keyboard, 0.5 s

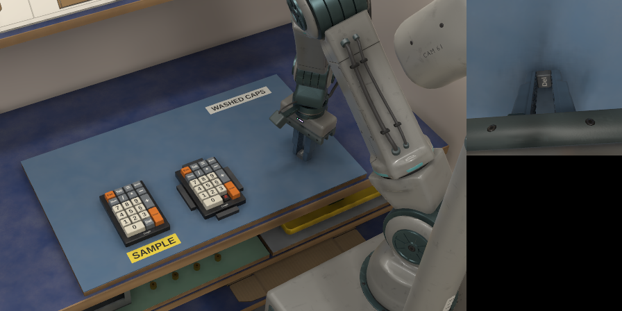R 176 1074 1061, 0 100 1, -72 -1 69, 17. Camera 1104, 2 72 70, 100 -3 0

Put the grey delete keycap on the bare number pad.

> a1 r19 s1 x17
